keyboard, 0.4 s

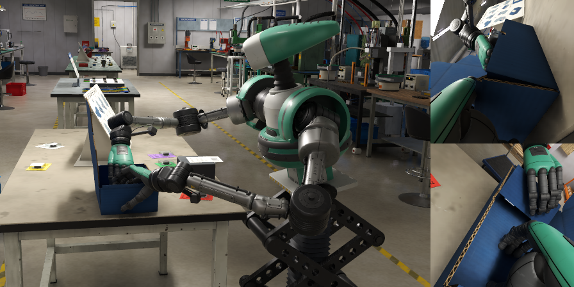R -261 477 1561, -4 100 -1, 24 -1 -97, 51, tips 15 14 125, 21 80 126, 4 80 125, -13 81 121, -28 83 109. L -240 453 1397, -74 66 9, 25 40 -88, 57, tips 16 -11 124, 21 -85 125, 4 -82 125, -12 -82 122, -28 -84 109. Base. Camera 494, 1 20 98, 100 -3 0

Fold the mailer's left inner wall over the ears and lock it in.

R> z11 index 2 0 0 L> x54 thumb 4 -38 -8 index 1 7 2 middle 1 12 -3 ring 0 19 -4 little 1 3 0
